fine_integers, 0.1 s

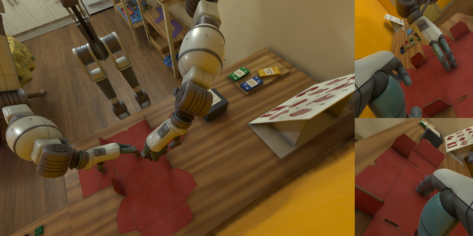R 607 -151 14, 7 1 -100, 7 100 1, 119, tips 18 -22 147, 29 137 149, 6 137 147. L 725 36 123, 11 -11 -99, -2 99 -11, 31, tips 24 -23 135, 24 -94 136, 9 -54 93. Base. Camera 952 35 688, -49 18 -85, 50 86 -11
60685,-15088,1419,1082,30724,121,11900,1822,-2230,14660,2946,13655,14865,561,13745,14741,72479,3621,12257,-463,30284,-1646,3062,2363,-2296,13482,2416,-9374,13634,855,-5422,9252,0,0,0

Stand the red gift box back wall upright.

60464,-15109,-582,1096,30892,-135,11900,2141,-1389,14947,2986,13287,15000,545,13720,14908,72690,3617,11987,-468,30317,-1643,3830,2461,-1497,14382,2215,-10378,14743,856,-5429,9246,-4,-3,-1
